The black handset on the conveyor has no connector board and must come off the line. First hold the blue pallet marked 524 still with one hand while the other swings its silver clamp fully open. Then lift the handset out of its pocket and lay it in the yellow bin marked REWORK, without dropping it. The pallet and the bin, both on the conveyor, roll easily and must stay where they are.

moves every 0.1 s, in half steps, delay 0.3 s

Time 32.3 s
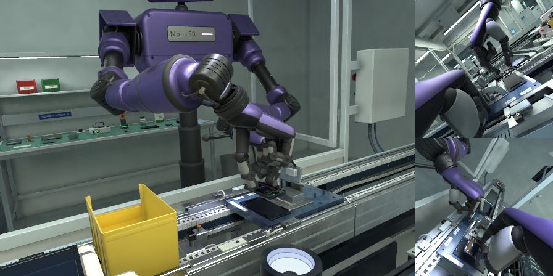C511 R534571449502600501587497549015t527554717i528613719m511577614r482574601l462572592e418503508 L552589488526588460450548572000t537423641i530417717m511424630r483430616l461432604e598540635

R457430474502502499500t502527491i504473491m500500499r500501499l501500499 L503488501i498492502
R454432473501506502500 L501480502
R450444475501516502500t503528491i505472491m500500498r500501498e489466483 L499474503i499495502
R448460479499522503500 L497474504i500498501
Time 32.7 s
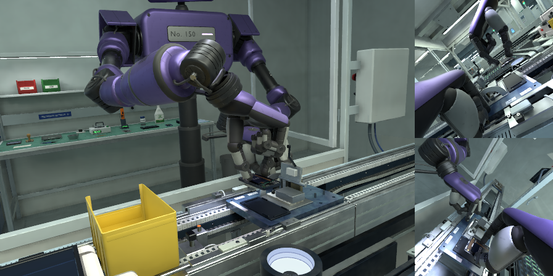C511 R529561446503600500587497549016t527554717i527613719m511578612r482574600l461573591e413500506 L552588488526588461450547573000t537423641i530416718m511424630r483430616l461432604e598540635

R444480480499528503500 L496476506i500501500
R447490481498534501500 L493478508
R446494484498536501500 L495478509e505490487
R445490487496534500500 L495478509
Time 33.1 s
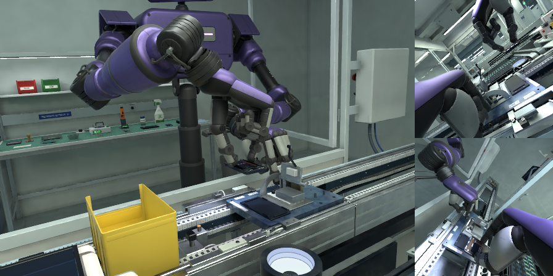C511 R518549440502600499592499539016t527554717i528613719m511578610r483575598l462573590e402497503 L552584488526588461450547573000t537423640i529412719m511424630r483430616l461432604e599539635

R445488487496534500500 L495478509
R447490486498534501500 L494478510
R446492484498532501500 L494478512
R447492483496532502500 L494480512
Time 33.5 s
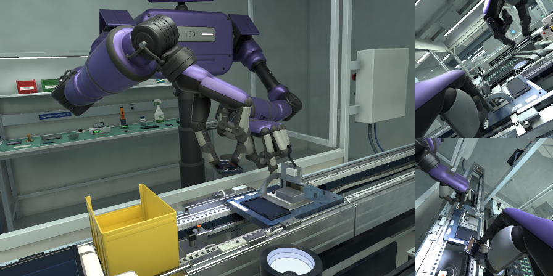C511 R507548436500600496599501513016t527554717i528613719m511578610r483575598l462573589e385502506 L552579490526588461450547573000t537423640i530416718m511424630r483430616l461432604e600538634

R447490486496532502500 L492480511
R447490488496532502500e473494504 L493480512
R447490486496534502500 L491480513
R447492483496534502500 L492480515
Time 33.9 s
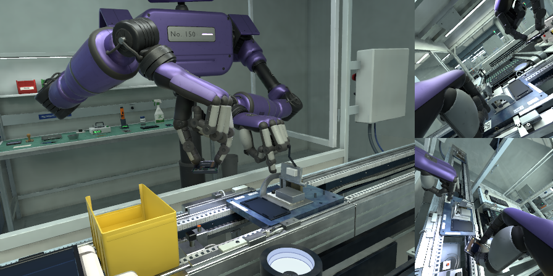C511 R495546432498600493599501486016t527554717i528613719m511578610r483575598l462573589e371504509 L550575492526588461450547573000t537423640i530416718m511424630r483430616l461432604e600538634

R448492485496532502500 L492482515
R447492486497532504500 L492480515e504490489
R445492482497534504500 L492480515
R440498478497534504500 L492480515
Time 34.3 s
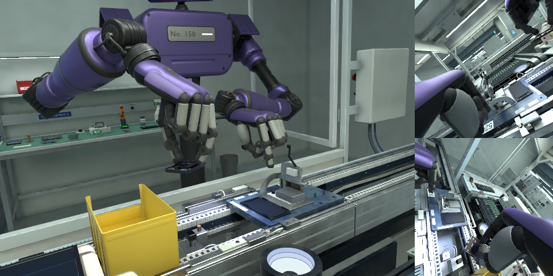C511 R484544428496600491592500460016t527554717i528613719m511578610r483575598l462573589e359503512 L549571494526588461450547573000t537423640i530416718m511424630r483430616l461432604e600538634

R435504471498534505500 L491482513
R433508468500534504500 L491482513
R434510465500532504500 L491482513
R440510467499528503500 L491482513
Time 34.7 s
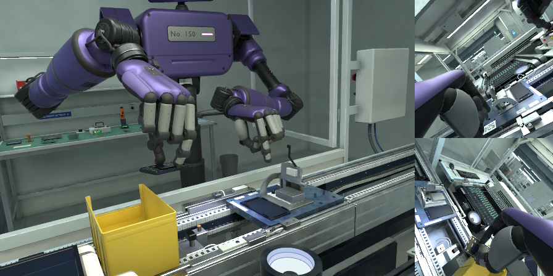C511 R471543423493599491577499437016t527554717i528613719m511578610r483575598l462573589e351503515 L547567497526588460450547573000t537423640i530416718m511424630r483430616l461432604e601537634

R448506472499524503500 L493486512
R456506479500520504500 L495490509
R472504487500514504500 L496492506
R481502493499508503500 L498494505
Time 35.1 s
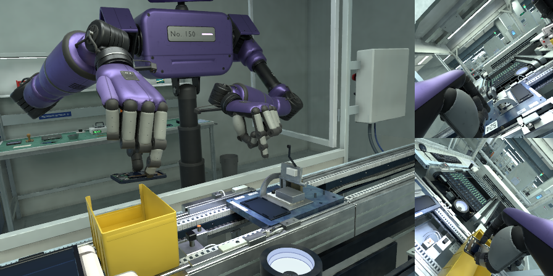C511 R458545416491599493560500420016t527554717i528613719m511578610r483575598l462573589e346503517 L546563500526588460450547573000t537423640i530416718m511424630r483430616l461432604e601537633

R490500498499504503500
hold
L499498503
hold
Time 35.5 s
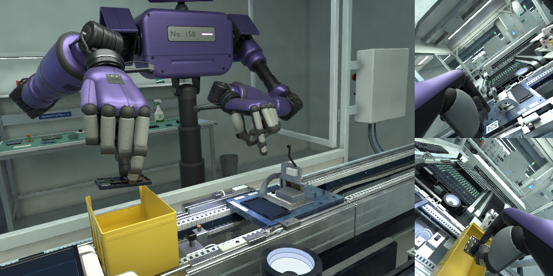C511 R451546412489599495550501413016t527554717i528613719m511578610r483575598l462573589e345503518 L545562501526588461450547573000t537423640i530416718m511424630r483430616l461432604e600537633

hold
hold
R497496504
hold
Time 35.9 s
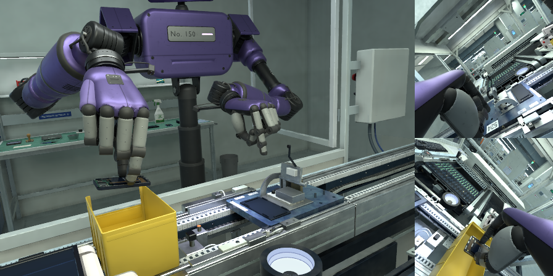C511 R450546412488599495549501413016t527554717i528613719m511578610r483575598l462573589e345503518 L545562501526588461450547573000t537423640i530416718m511424630r483430616l461432604e600537633

hold
R497498504
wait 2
R499510503
R499528503
R499550503
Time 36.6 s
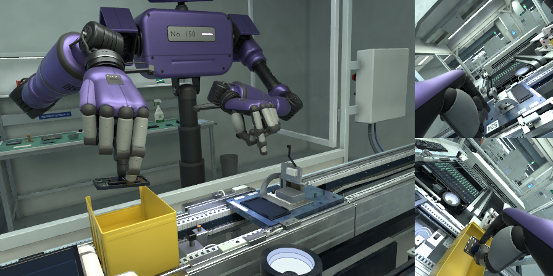C511 R450546412488599494549501413016t527554717i528613719m511578610r483575598l462573589e345503518 L545562501526588461450547573000t537423640i530416718m511424630r483430616l461432604e600537633

R500560500 L498498501
R499566503
R500566504497502499500
R499564503
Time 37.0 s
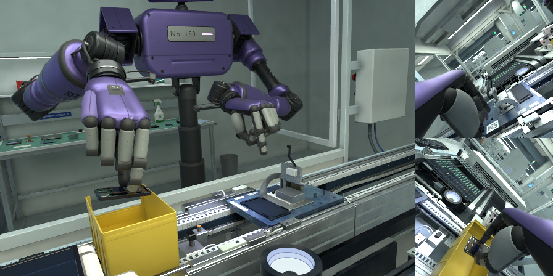C511 R450554412488599495549501413016t527554717i528613719m511578610r483575598l462573589e345505519 L545562501526588461450547573000t537423640i530416718m511424630r483430616l461432604e600537633

R500564504
R499560503
R497558504e525520501
R497544504
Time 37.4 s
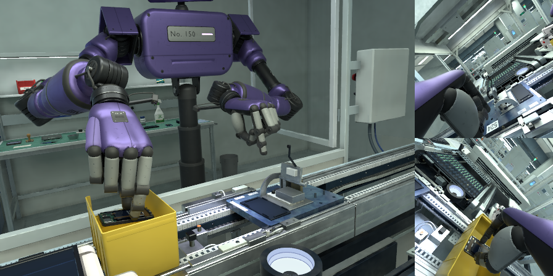C511 R450569412488599495548501413016t527554717i528613719m511578610r483575598l462573589e346510522 L545561501526588461450547573000t537423640i530416718m511424630r483430616l461432604e600537633

R497530504
R500522504
R499516503
R499512503
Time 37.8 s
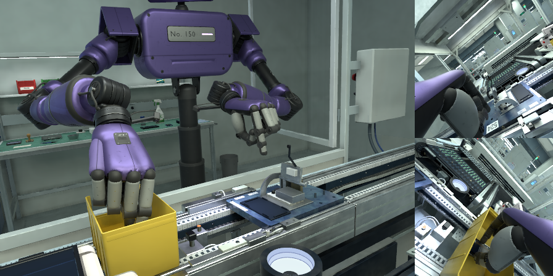C511 R450581412488599495548501413016t527554717i528613719m511578610r483575598l462573589e346514524 L545561501526588461450547573000t537423640i530416718m511424630r483430616l461432604e600537633

R499510503
R499508503
R499506503
hold
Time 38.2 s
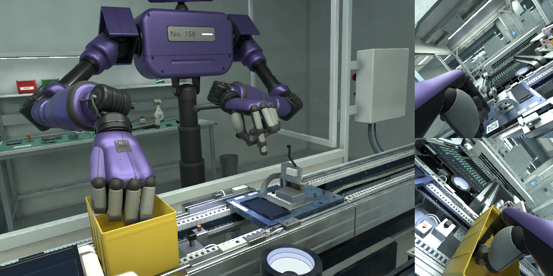C511 R450585412488599495548501413016t527554717i528613719m511578610r483575598l462573589e346516525 L545561501526588461450547573000t537423640i530416718m511424630r483430616l461432604e600537633

hold
hold
R499500503t502525492i503475492m500500501r499500501
R499502503t501511496i501488496m500498509r500497507l502498506
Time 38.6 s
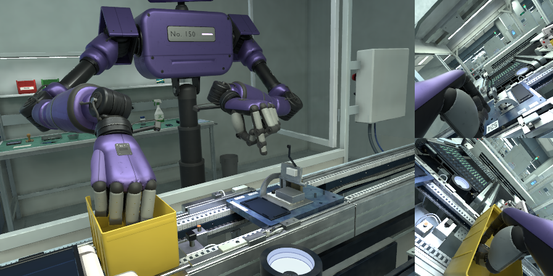C511 R450586412488599494548501413016t527554717i528613719m511578610r483575598l462573589e346516526 L545561501526588461450547573000t537423640i530416718m511424630r483430616l461432604e600537633

Rt500496500i499502500m500498515r500496514l502496512
Rt499490501i498507501m500500511r500498509l501497508
Rt499489501i498508501m500500505r500499504
R498496501t500492501m500500504r500500504l500500503
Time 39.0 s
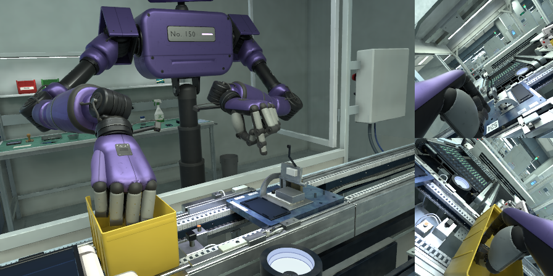C511 R450587412488599494548500413015t527553716i528613718m511577615r483573603l462571593e346516526 L545561501526588461450547573000t537423640i530416718m511424630r483430616l461432604e600537633

R498482501t500498500m499500504r500498505
R499464503i500499500m499500504r500500504
R499440503t500501500i500499500m500500504r500500502l501500502
R497426504m500500503
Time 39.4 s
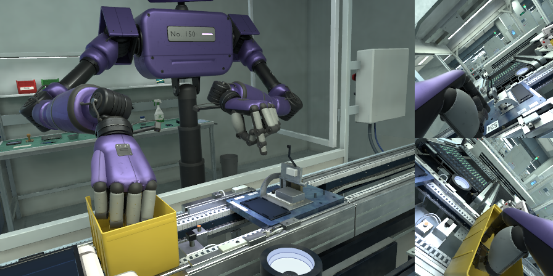C511 R450586412488599494548501413029t526543717i526621719m511576625r483571612l462569601e347516526 L545561501526588461450547573000t537423640i530416718m511424630r483430616l461432604e600537633

R498412501
R498404501
R498400501
R498402501
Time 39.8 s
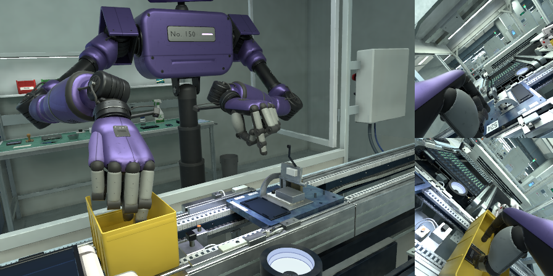C511 R450573412489599493548499412029t526544717i526621720m511576629r483571615l463569604e345513525 L545561501526588461450547573000t537423640i530416718m511424630r483430616l461432604e600537633

R498408501
R498414501e535466463
R498426501e535472467
R496440502
